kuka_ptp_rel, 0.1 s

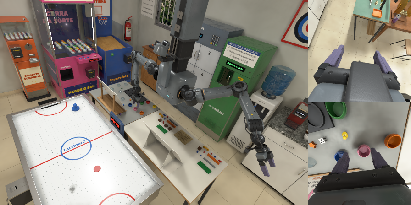R joints 23 96 -98 128 -18 -32 93, 98 -421 66, 0 0 -100, -9 100 0, 66. L joints 54 145 -86 95 -44 -11 148, -50 892 453, -10 70 -71, 99 14 0, 94. Torso joints 545. Base. Camera 968 933 1322, -52 -61 -60, -82 56 13

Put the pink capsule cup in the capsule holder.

R: PTP_REL {A1 -0.04, A2 -0.48, A3 0.01, A4 -0.15, A5 -0.04, A6 -0.31, A7 0.17}
